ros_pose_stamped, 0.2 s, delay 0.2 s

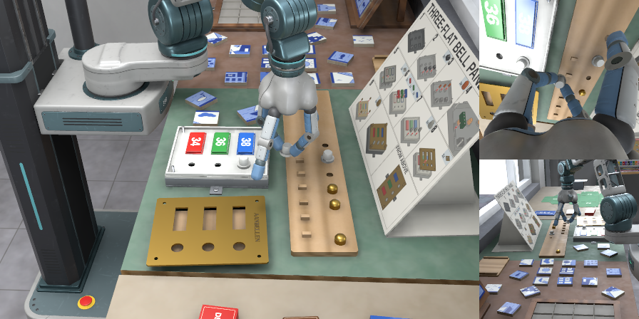R 464 -288 80, 1 0 -100, 87 -49 1, 14, tips 0 -17 158, 107 0 151, 0 16 158, -106 0 152. Base. Camera 457 -1209 725, -7 80 -59, 100 7 -3
pose: {position: {x: 0.4638, y: -0.2883, z: 0.0802}, orientation: {x: 0.864, y: 0.504, z: 0.003, w: 0.003}}
gripper: {position: 0.0141}
thumb: {thumb_x: 0.0000, thumb_y: -0.0167, thumb_z: 0.1575}
index: {index_x: 0.1070, index_y: 0.0000, index_z: 0.1505}
middle: {middle_x: 0.0000, middle_y: 0.0164, middle_z: 0.1582}
ring: {ring_x: -0.1058, ring_y: 0.0000, ring_z: 0.1521}
base: {forward: 0.0000, left: 0.0000, turn_left: 0.000}

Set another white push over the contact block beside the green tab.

pose: {position: {x: 0.3555, y: -0.2856, z: 0.0809}, orientation: {x: 0.864, y: 0.504, z: 0.002, w: -0.002}}
gripper: {position: 0.0000}
thumb: {thumb_x: 0.0000, thumb_y: -0.0106, thumb_z: 0.1547}
index: {index_x: 0.1033, index_y: 0.0000, index_z: 0.1526}
middle: {middle_x: 0.0000, middle_y: 0.0060, middle_z: 0.1533}
ring: {ring_x: -0.1041, ring_y: 0.0000, ring_z: 0.1522}
